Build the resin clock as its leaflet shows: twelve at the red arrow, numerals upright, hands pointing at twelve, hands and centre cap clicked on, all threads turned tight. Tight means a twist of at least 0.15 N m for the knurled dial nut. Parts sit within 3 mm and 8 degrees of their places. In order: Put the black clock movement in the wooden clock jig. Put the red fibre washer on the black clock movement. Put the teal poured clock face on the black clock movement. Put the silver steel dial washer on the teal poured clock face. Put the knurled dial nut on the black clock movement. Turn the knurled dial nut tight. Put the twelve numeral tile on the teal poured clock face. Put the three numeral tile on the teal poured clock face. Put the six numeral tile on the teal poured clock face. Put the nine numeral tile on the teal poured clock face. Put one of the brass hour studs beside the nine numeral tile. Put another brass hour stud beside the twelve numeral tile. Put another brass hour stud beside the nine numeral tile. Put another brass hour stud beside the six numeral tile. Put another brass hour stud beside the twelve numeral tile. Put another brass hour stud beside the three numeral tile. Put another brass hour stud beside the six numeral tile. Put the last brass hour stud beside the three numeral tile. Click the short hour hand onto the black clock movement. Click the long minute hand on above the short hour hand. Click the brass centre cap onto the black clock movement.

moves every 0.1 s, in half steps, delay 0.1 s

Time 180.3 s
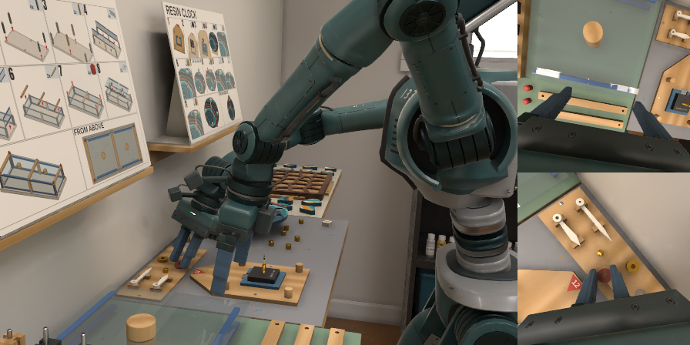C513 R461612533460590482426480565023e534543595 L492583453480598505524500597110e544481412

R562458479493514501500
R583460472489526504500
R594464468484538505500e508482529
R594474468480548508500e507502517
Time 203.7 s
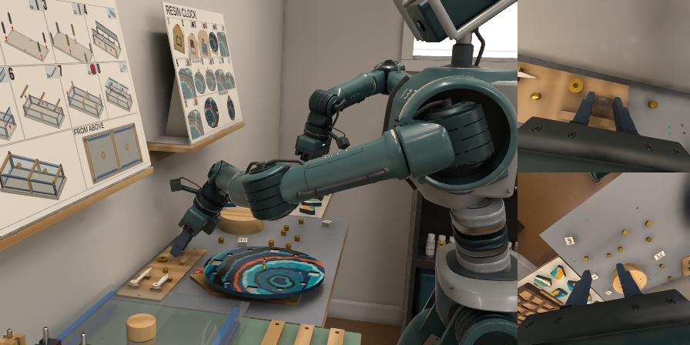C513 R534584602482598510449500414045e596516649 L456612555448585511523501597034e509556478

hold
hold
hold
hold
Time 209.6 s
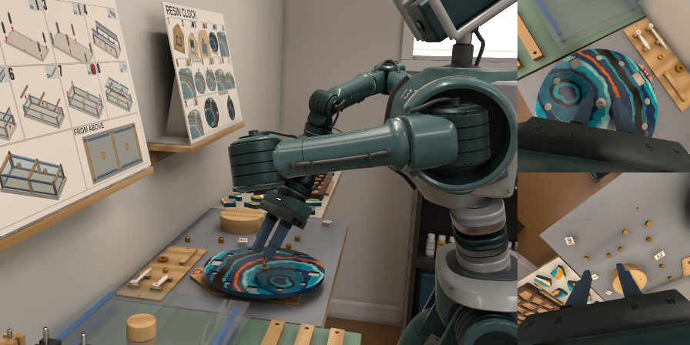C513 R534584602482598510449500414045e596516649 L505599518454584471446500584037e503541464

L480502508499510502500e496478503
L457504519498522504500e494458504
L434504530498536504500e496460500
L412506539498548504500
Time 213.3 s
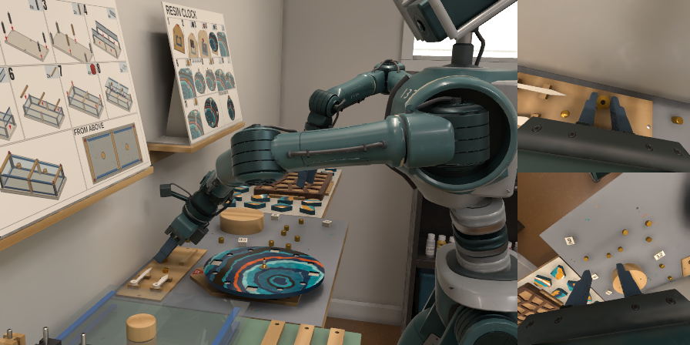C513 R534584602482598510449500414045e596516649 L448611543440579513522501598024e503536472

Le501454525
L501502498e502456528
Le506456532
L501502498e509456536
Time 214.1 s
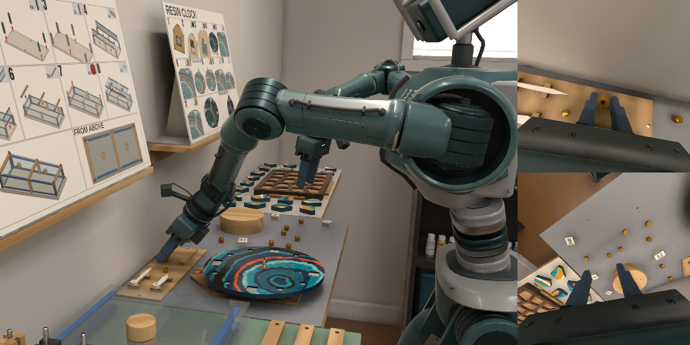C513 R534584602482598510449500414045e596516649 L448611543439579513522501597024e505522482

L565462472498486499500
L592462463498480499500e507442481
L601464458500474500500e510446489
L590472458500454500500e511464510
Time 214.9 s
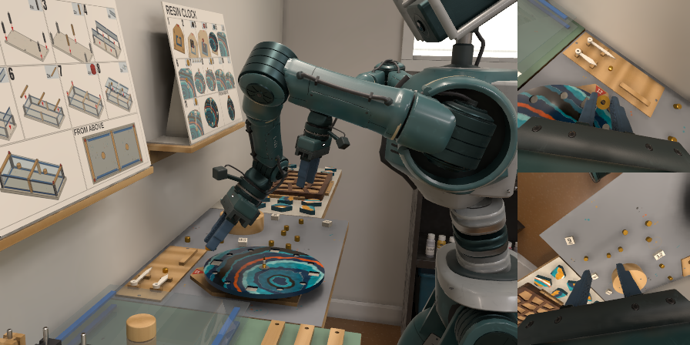C513 R534584602482598510449500414045e596516649 L478599529441579483473500596024e507508481

L574490467498422499500e507508530
L575490470498422499500
L574490472498426499500
L568490476500434500500
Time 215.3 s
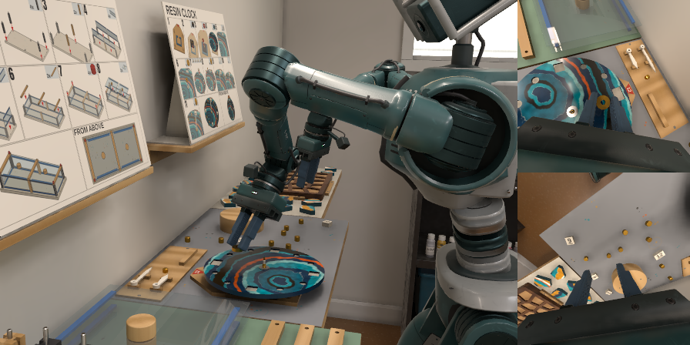C513 R534584602482598510449500414045e596516649 L495596522462579452421500562024e508510487

L557494479500444500500e522464531
L538500487498462499500e540440551
L518504495499478502500e539450548
L505504498500492500500e521478526
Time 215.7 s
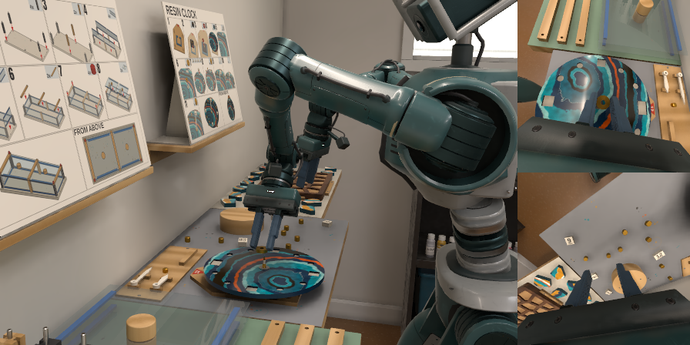C513 R534584602482598510449500414045e596516649 L505596518479579443406499533024e513504493

hold
L500500500
hold
hold
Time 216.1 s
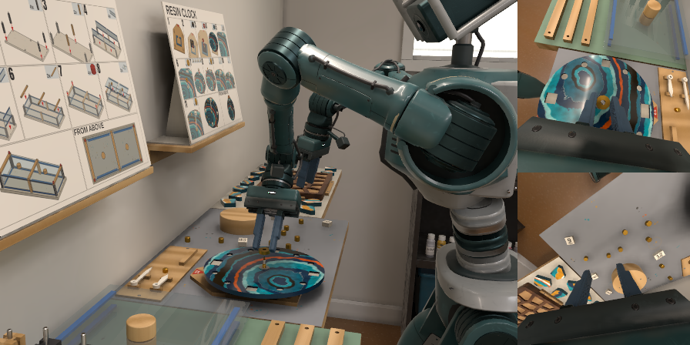C513 R534584602482598510449500414045e596516649 L506596517481579442404499530024e515501496

L500504500
L501508503
L501510503
L500510500
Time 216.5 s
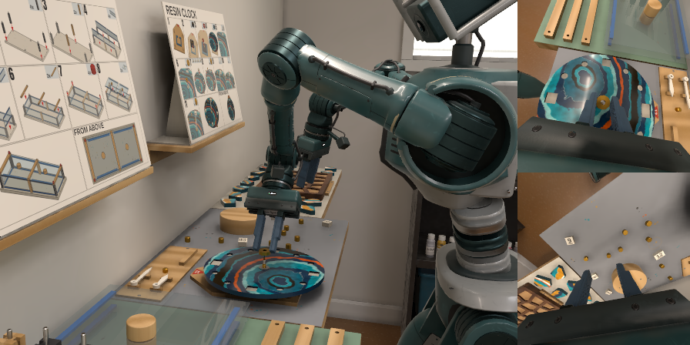C513 R534584602482598510449500414045e596516649 L506597518481579442405499530024e515502496

L500510500
L500512500e503502508
L500512500e505502509
L500512500e505502509
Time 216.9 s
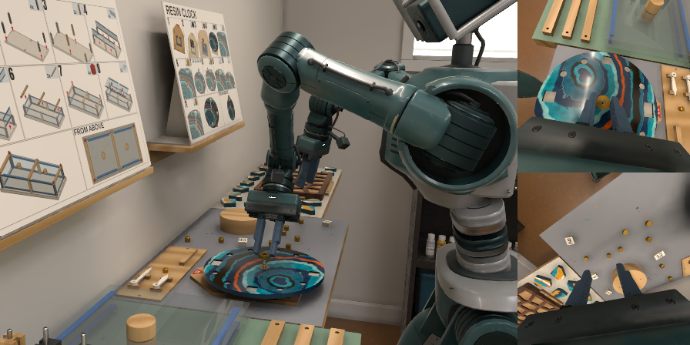C513 R534583602482598510449500414045e596516649 L506600518481579442405499530024e515503498

L500512500
L500510500
L500512500
L500512500
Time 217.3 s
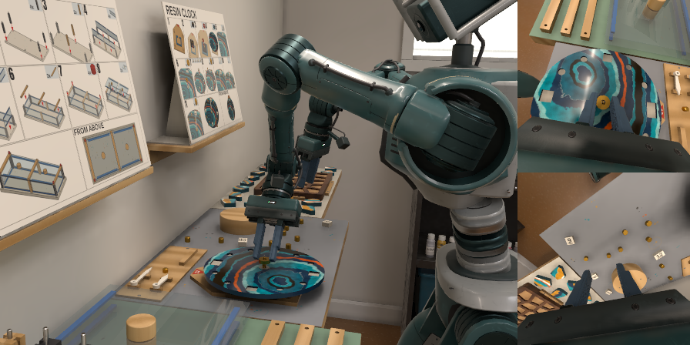C513 R534584602482598510449500414045e596516649 L506602518481579442405499530024e516504499

L500508500e504500506
hold
hold
hold
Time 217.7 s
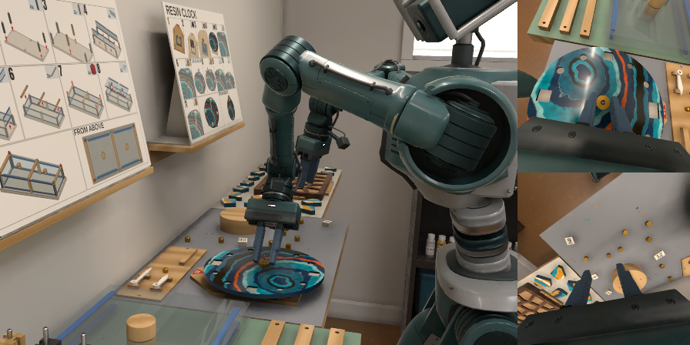C513 R534584602482598510449500414045e596516649 L506603518481579442405499530024e516504500

L502502501500500500510
hold
hold
hold
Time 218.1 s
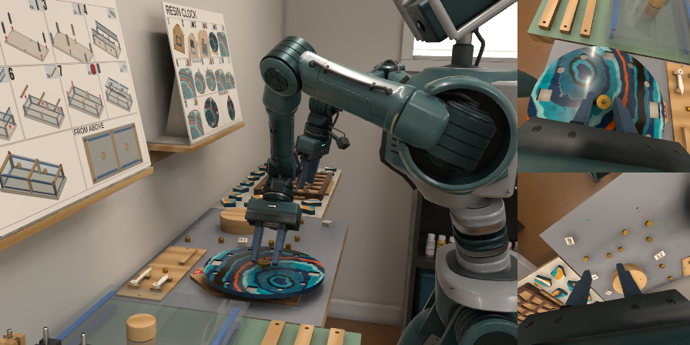C513 R534584602482598510449500414045e596516649 L506604518481579442405499530034e516505500

L500500500503504499500
L500502500509520495500e486496471
L500502500517538493500e470500443
L500504500523554489500e468494429
L499502502526566484500
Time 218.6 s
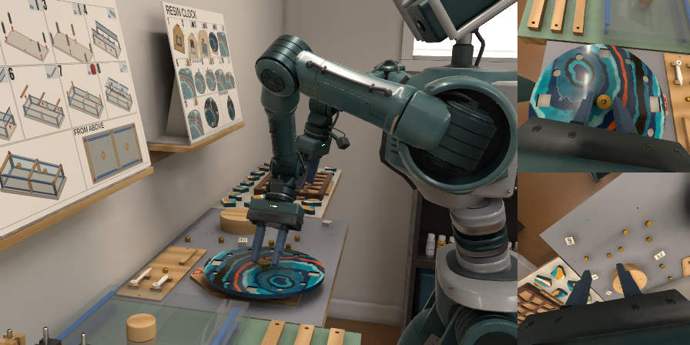C513 R534584602482598510449500414045e596516649 L506604518476583450410500543034e513504494

L501502503524574478500e472500408
L501504503524578474500e465528382
L501506503521578470500
L499504502516576468500
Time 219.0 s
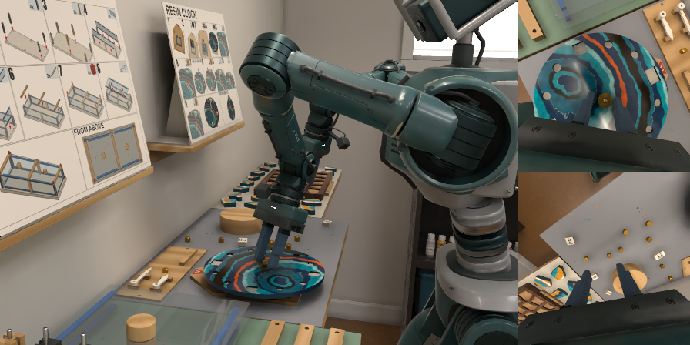C513 R534584602482598510449500414045e596516649 L506605518472595484450500587034e505506469

L501502503511574470500
L501502503506570470500
L501502503503560472500
L501502503500546478500
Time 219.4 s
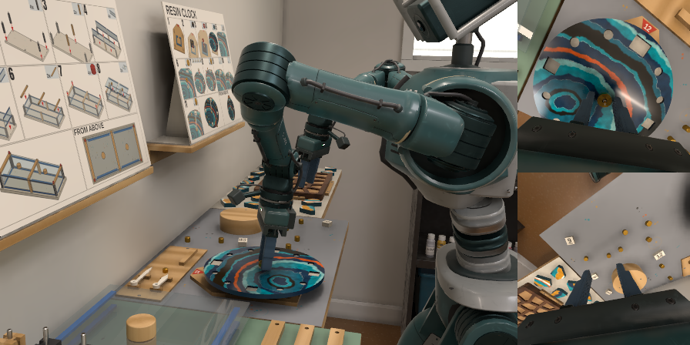C513 R534584602482598510449500414045e596516649 L506605519488599499495500600034e505508458

L499502502499526488500
hold
L500500500500502500500
hold
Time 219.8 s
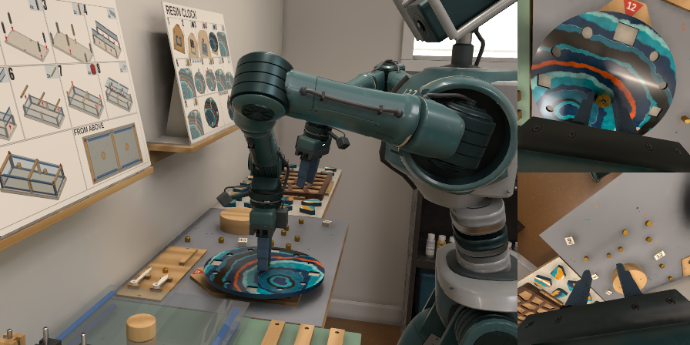C513 R534584602482598510449500414045e596516649 L506606519499600500517500599034e504511456

hold
L498498499500526500485
L499498497500556500500
L500498500500586500500
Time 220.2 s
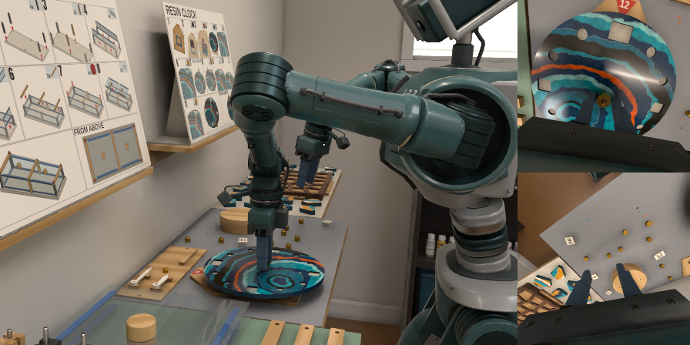C513 R534584602482598510449500414045e596516649 L506605519499600500530500595026e504511456

L500500500502606501500e500504500
L500500500502616501500
L500500500500620500500
L500500500500620500500
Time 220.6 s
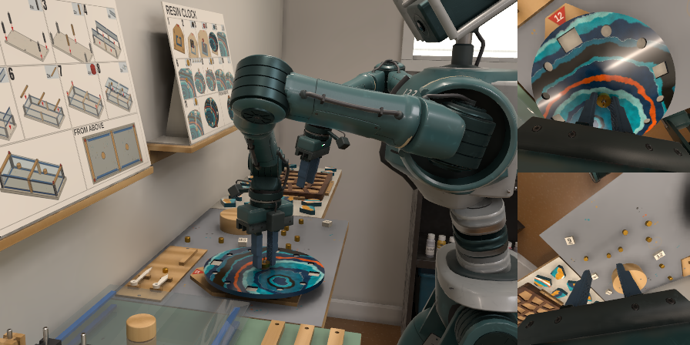C513 R534584602482598510449500414045e596516649 L506605519499600500588501548024e504512455

L500500500502618501500e500500496
L500500500502620501500
L500500500499620502500
L500500500499618502500
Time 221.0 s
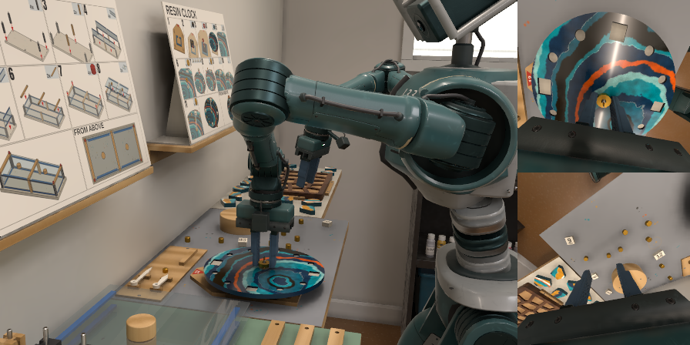C513 R534584602482598510449500414045e596516649 L506606519499600500593501463024e504513454

L500500500500620500500e500500500
L500500500502620501500
L500500500502618501500
L500500500500620500500
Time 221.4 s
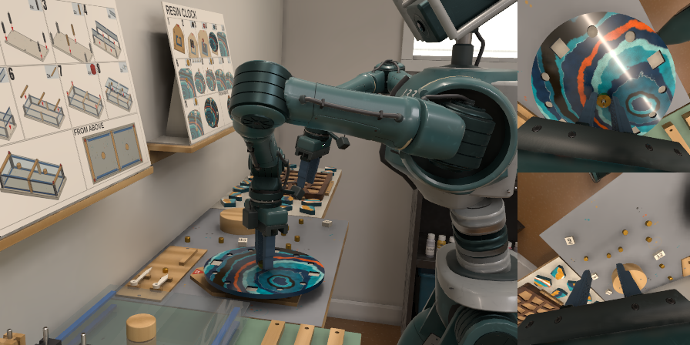C513 R534584602482598510449500414045e596516649 L506606519498600500531501405024e504514454

L500500500500620500500e500500500
L500500500500618500500
L500500500500620500500
L500500500502618501500
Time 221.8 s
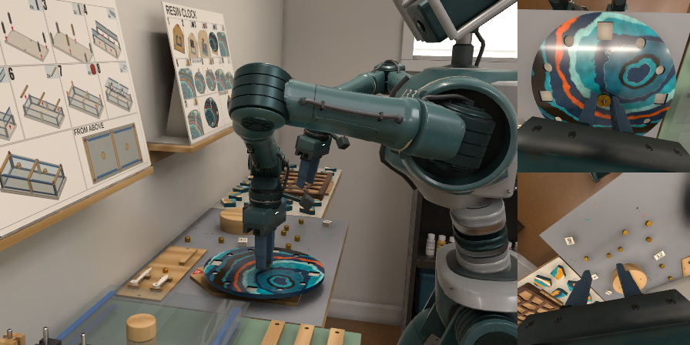C513 R534584602482598510449500414045e596516649 L506606519499600500438499421024e504515453

L500500500502616501500e500500500
L500500500500598500500
L500500500500572500500
L500500500500542500500
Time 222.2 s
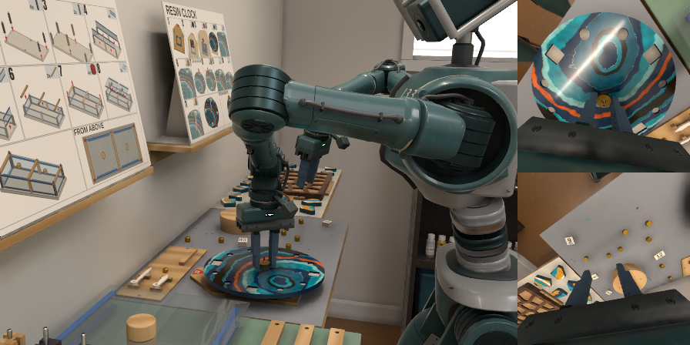C513 R534584602482598510449500414045e596516649 L506606519499600500402499480024e504515453

hold
hold
hold
L500500500500472500510
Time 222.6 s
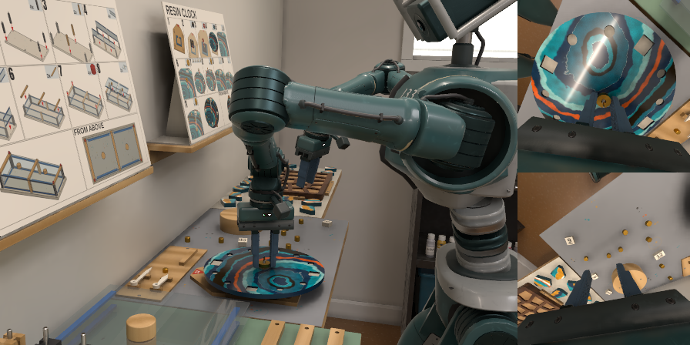C513 R534584602482598510449500414045e596516649 L506606519499600500401499487024e504515453

L500500500500442500508
L500500500500412500500e501494503
L500500500500392500500
L500498500500382500500
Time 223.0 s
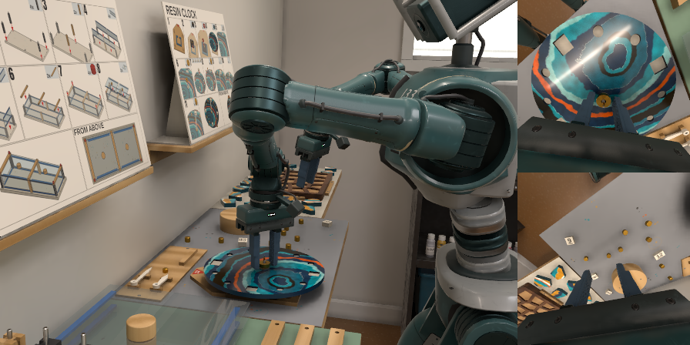C513 R534584602482598510449500414045e596516649 L506606519498600500425499434032e504515453

L500500500501382498500e501496503
L500500500501380498500
L500500500498380499500
L500500500498380499500
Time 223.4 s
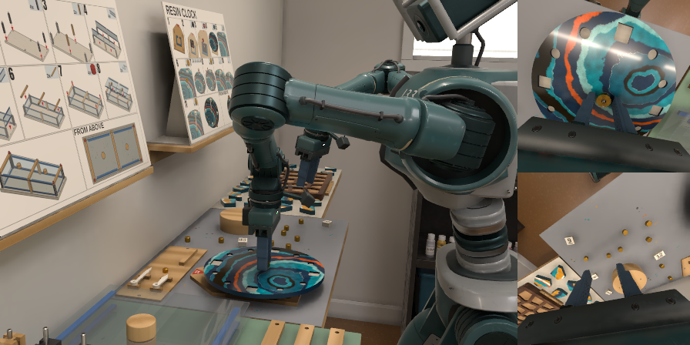C513 R534584602482598510449500414045e596516649 L506605519498600500492500400032e504514453

L500500500500380500500e500496500
L500500500500380500500
L502500501500380500500e501494503
L500500500500380500500
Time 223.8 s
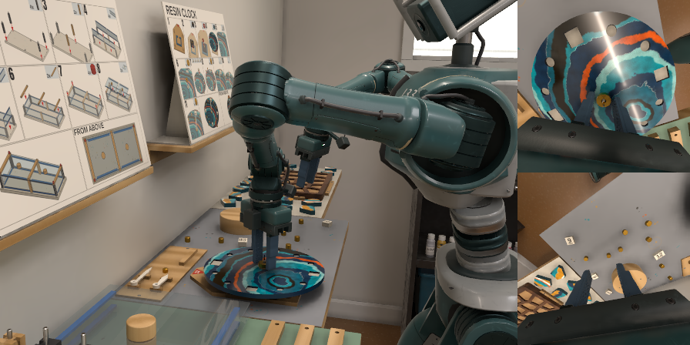C513 R534584602482598510449500414045e596516649 L506606519498600500571501430032e504514454

L500500500500380500500e501492503
L500500500500378500500
L500500500500380500500
L500500500500380500500e501494503
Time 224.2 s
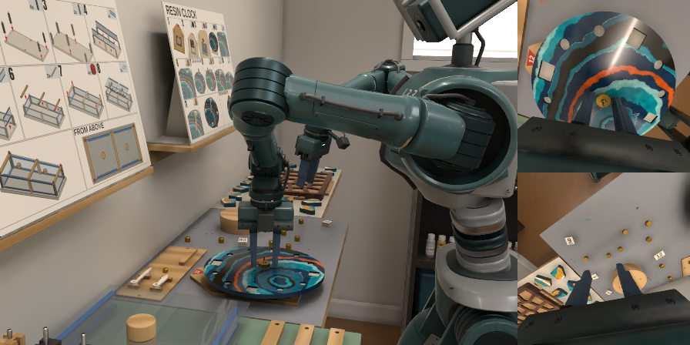C513 R534584602482598510449500414045e596516649 L506606519498600500599502511032e504513455

L500500500500380500500
L500500500500380500500
L500500500501380498500e502492505
L500500500501380498500
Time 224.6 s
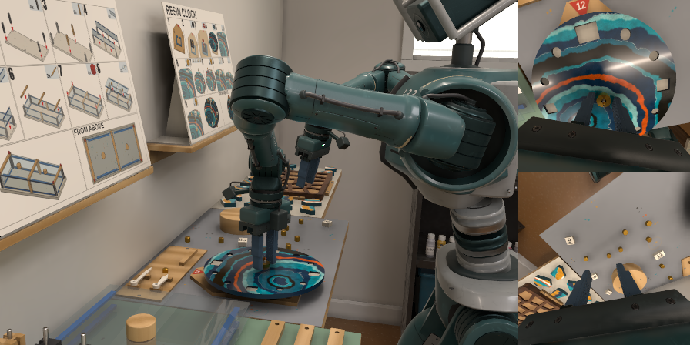C513 R534584602482598510449500414045e596516649 L506606519498600500555501583032e504512455

L500500500500380500500
L500500500498380499500
L500500500498380499500
L500500500500380500500e502488505
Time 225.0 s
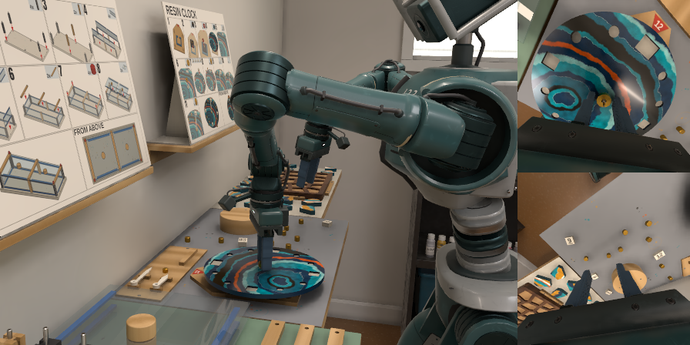C513 R534584602482598510449500414045e596516649 L506606519499600500471500596032e504511456

L500500500500384500500
L500500500500402500500
L500500500500430500487
L500500500500486500500
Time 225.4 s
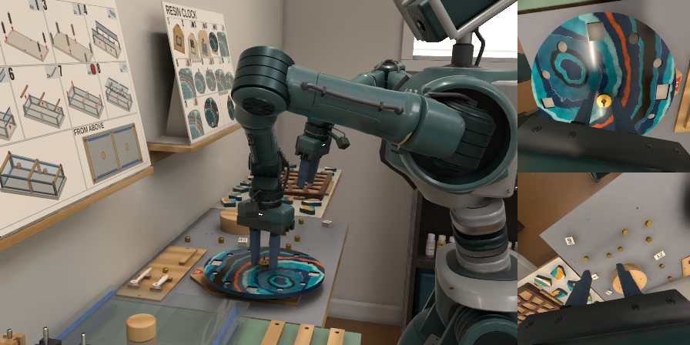C513 R534584602482598510449500414045e596516649 L506606519498600500411498545032e505509457

L500500500500540500500
L500500500500584500500e500502500
L500500500500608500500
L500500500500618500500
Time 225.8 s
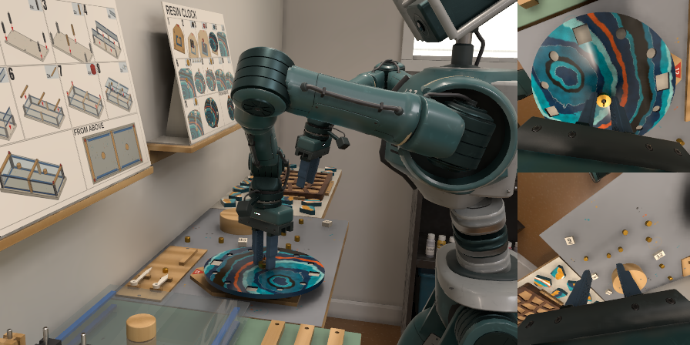C513 R534584602482598510449500414045e596516649 L506606519498600500435499576024e505509457

L500500500500618500500
L500500500500620500500e499504497
L500500500500620500500
L500500500502620501500
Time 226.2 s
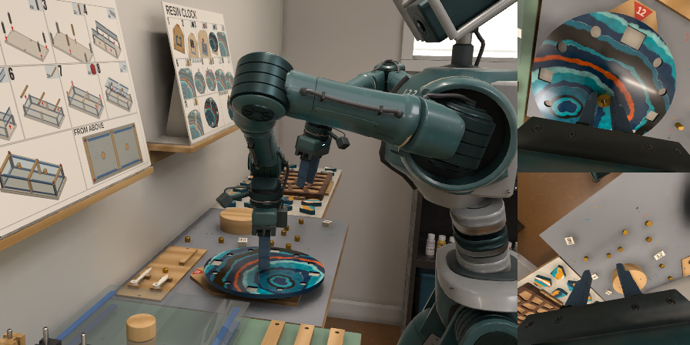C513 R534584602482598510449500414045e596516649 L506606519499600500516500599024e504511456

L500500500502622501500
L500500500502622501500e500502500
L500500500500620500500
L500500500500620500500
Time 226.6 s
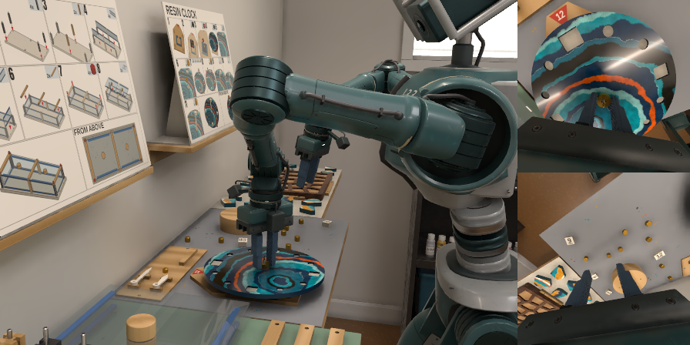C513 R534584602482598510449500414045e596516649 L506606519499600500587501550024e504512455

L500500500502620501500
L500500500502620501500e500502496
L500500500500620500500
L500500500499620502500
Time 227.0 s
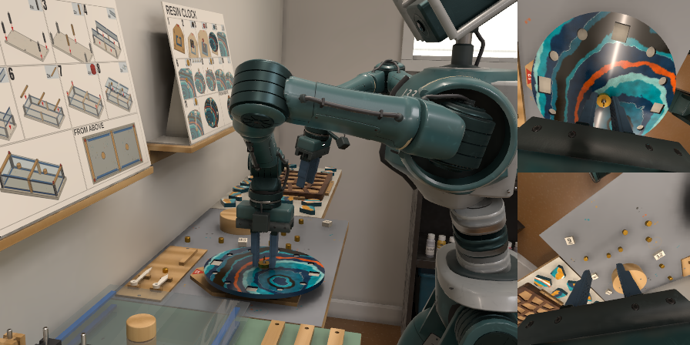C513 R534584602482598510449500414045e596516649 L506606519499600500589501455024e504513454

L500500500501620503500
L500500500502620501500e500500496
L500500500500620500500
L500500500500620500500
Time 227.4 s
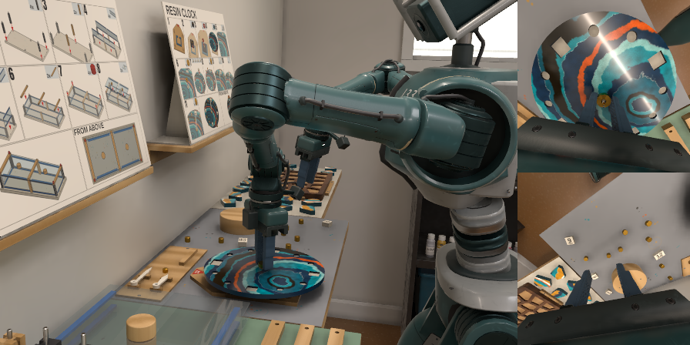C513 R534584602482598510449500414045e596516649 L506606519498600500522500402024e504514454

L500500500500620500500
L500500500500620500500e500500500
L500500500500620500500
L500500500502620501500
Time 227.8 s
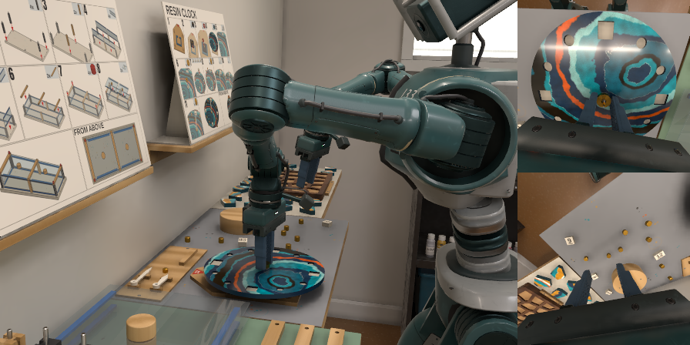C513 R534584602482598510449500414045e596516649 L506606519499600500439499421024e504515453

L500500500502616501500e500502500
L500500500500598500500
L500500500499574502500
L500500500500542500500
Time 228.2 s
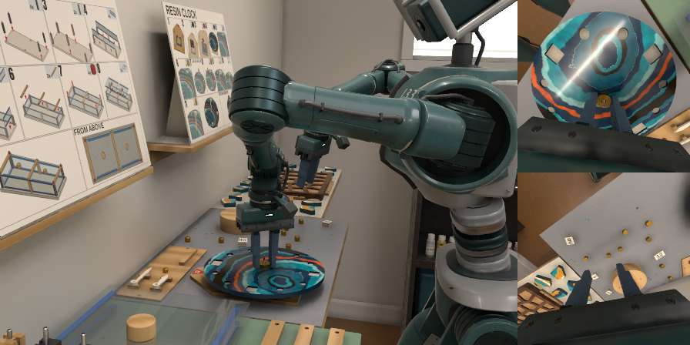C513 R534584602482598510449500414045e596516649 L506606519499600500403499475024e504515453

hold
L500500500500502500500
hold
L500500500500494500510
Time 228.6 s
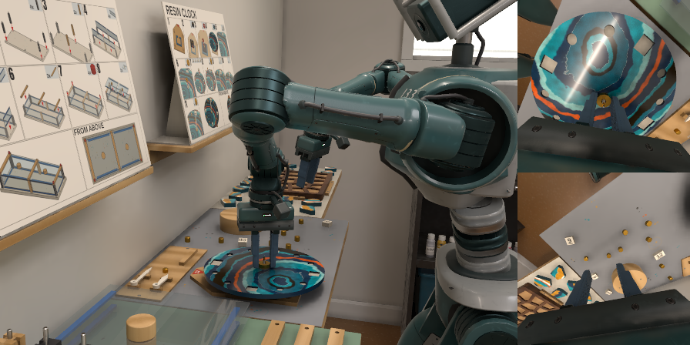C513 R534584602482598510449500414045e596516649 L506606519499600500401499487024e503516453

L500500500500472500508
L500500500500446500500
L500500500500416500500e501494503
L500500500500392500500
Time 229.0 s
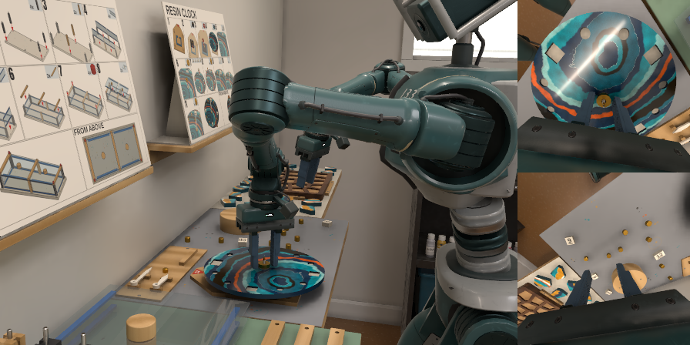C513 R534584602482598510449500414045e596516649 L506606519499600500413499452032e504515453

L502500501500382500500
L500500500500380500500e500496500
L500500500501380498500
L500500500501380498500e501494503
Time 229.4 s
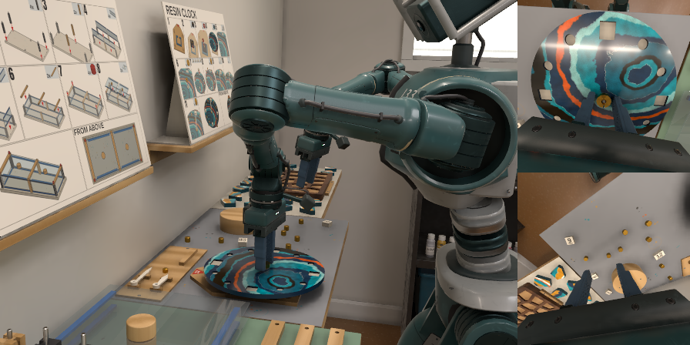C513 R534583602482598510449500414045e596516649 L506606519498600500470499405032e504515453

L500500500498380499500
L500500500498380499500
L500500500500380500500
L500500500500380500500e501494503
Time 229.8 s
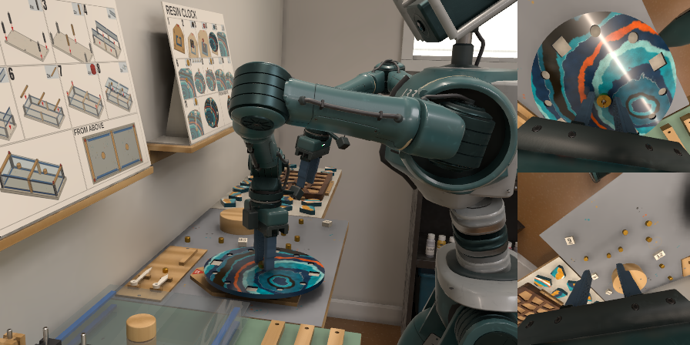C513 R534584602482598510449500414045e596516649 L506606519498600500564501423032e504514454

L500500500500380500500
L500500500500380500500
L500500500500380500500e501492503
L500500500500380500500
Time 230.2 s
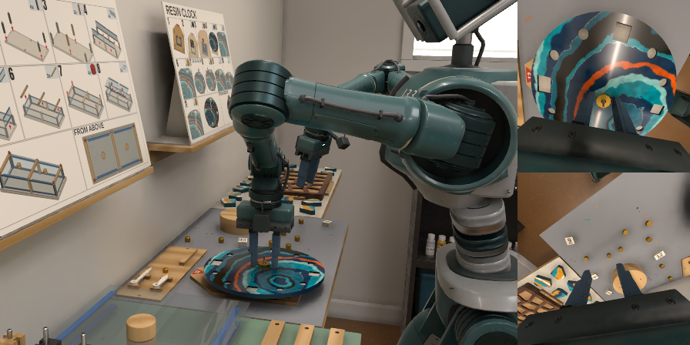C513 R534584602482598510449500414045e596516649 L506606519498600500599501489032e504514454

L500500500500382500500
L500500500500380500500
L500500500500380500500e501492503
L500500500500380500500
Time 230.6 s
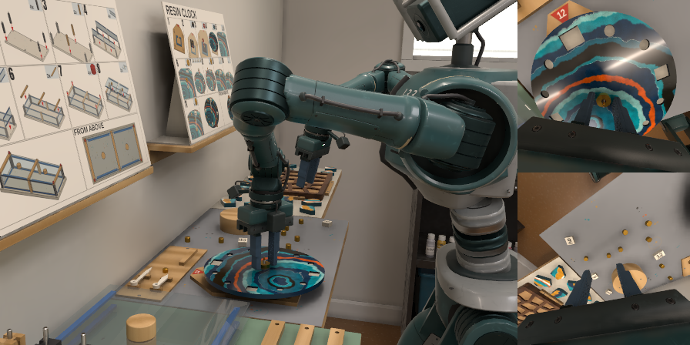C513 R534584602482598510449500414045e596516649 L506606519498600500572501569032e504513455

L500500500500380500500
L500500500501380498500e502492505
L500500500501380498500
L500498500498380499500
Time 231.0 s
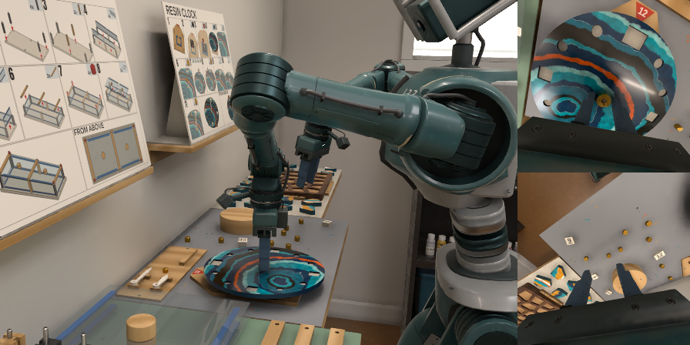C513 R534584602482598510449500414045e596516649 L506606519499600500493499600032e504511456

L500500500498380499500
L500500500500382500500
L500500500500400500500e502490505
L500500500500432500487
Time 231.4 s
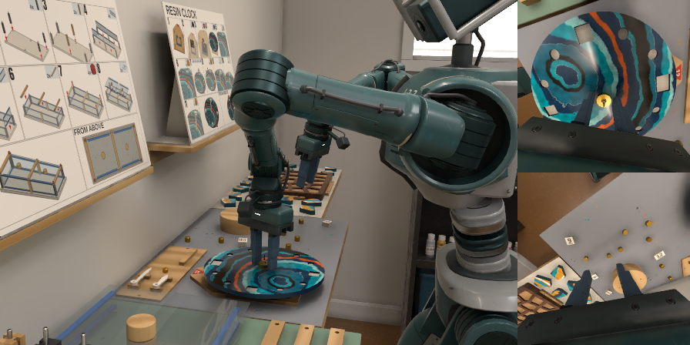C513 R534584602482598510449500414045e596516649 L506606519498600500420499560032e504510456

L500500500500486500500
L500500500500540500500
L500500500500584500500
L500500500500608500500
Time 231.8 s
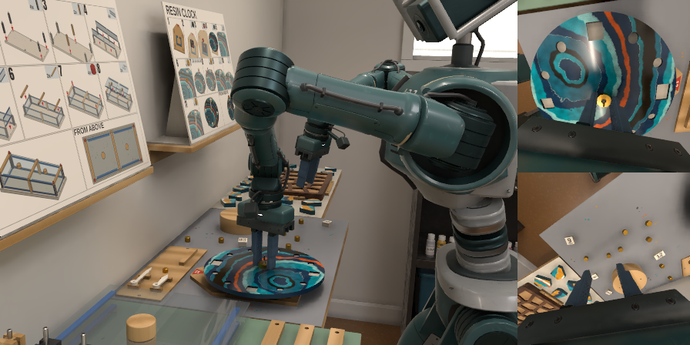C513 R534584602482598510449500414045e596516649 L506606519498600500421499561023e504509457

L500500500500618500500e499504497
L500500500500620500500
L500500500502622501500
L500500500502620501500
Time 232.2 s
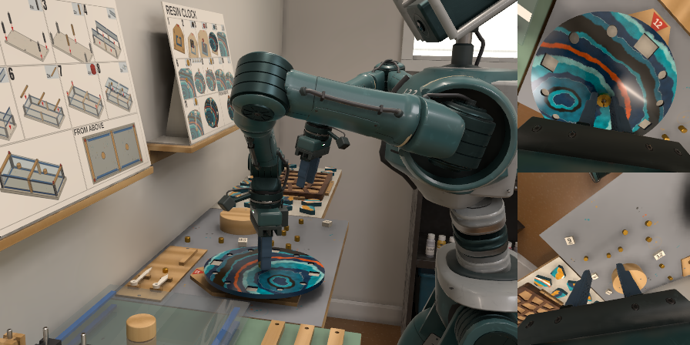C513 R534584602482598510449500414045e596516649 L506606519499600500495500600023e504511456

L500500500502620501500e500502500
L500500500499620502500
L500500500499620502500
L500500500500622500500
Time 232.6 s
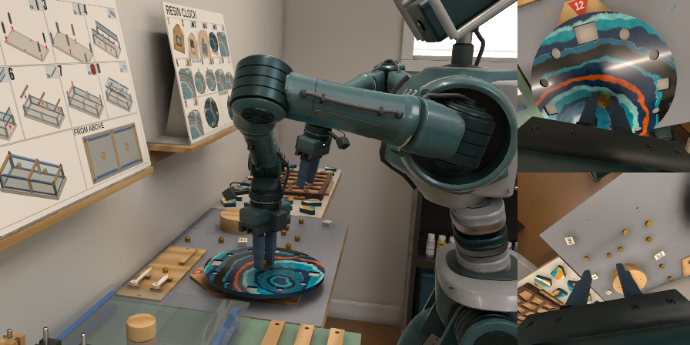C513 R534584602482598510449500414045e596516649 L506606519498600500574502568023e504512455

L500500500500620500500e500502496
L500500500500620500500
L500500500500620500500
L500500500500620500500
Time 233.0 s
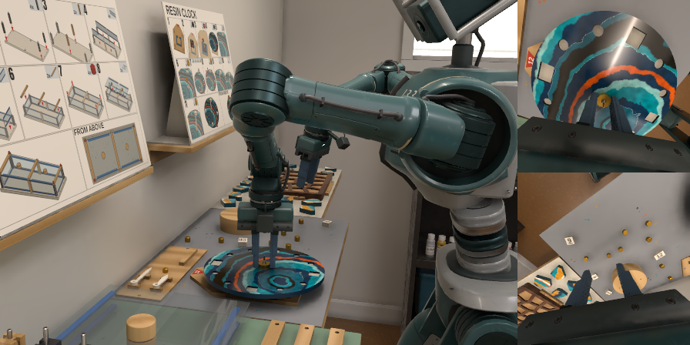C513 R534584602482598510449500414045e596516649 L506606519498600500599502486023e504513455

L500500500500620500500e500498500
L500500500500620500500
L502500501500620500500
L502500501502620501500
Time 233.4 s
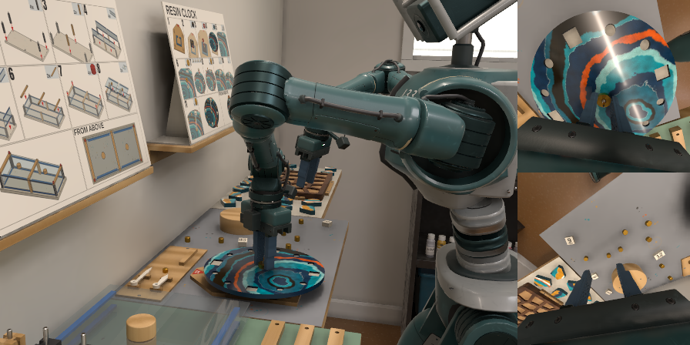C513 R534584602482598510449500414045e596516649 L506606519498600500552501415023e504514454

L502500501500620500500e499502497
L500500500500620500500
L500500500500620500500
L500500500500620500500e500502500
